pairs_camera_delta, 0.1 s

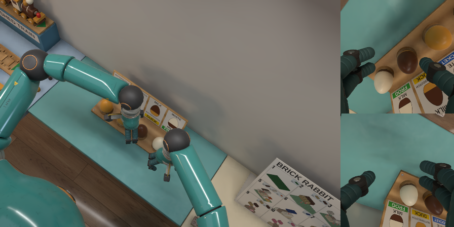R -14 178 1102, -13 44 89, -98 -16 -7, 59, tips 0 -39 145, 12 38 147, -12 38 146. L -143 55 1157, -13 43 89, -15 -90 41, 59, tips 0 39 145, 12 -37 146, -12 -38 146. Base. Camera 1216, 13 -43 -89

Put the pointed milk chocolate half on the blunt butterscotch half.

R: position x=+0 y=+0 z=+0 grip=+1 thumb thumb_x=+0 thumb_y=+0 thumb_z=+0 index index_x=+0 index_y=+0 index_z=+0 middle middle_x=+0 middle_y=+0 middle_z=+0 | L: position x=-20 y=+11 z=-23 rotation rx=-0.2 ry=-0.3 rz=+0.1 grip=+1 thumb thumb_x=+0 thumb_y=+0 thumb_z=+0 index index_x=+0 index_y=-1 index_z=+0 middle middle_x=+0 middle_y=+0 middle_z=+0 | base forward=+0 left=+0 turn_left=+0.0
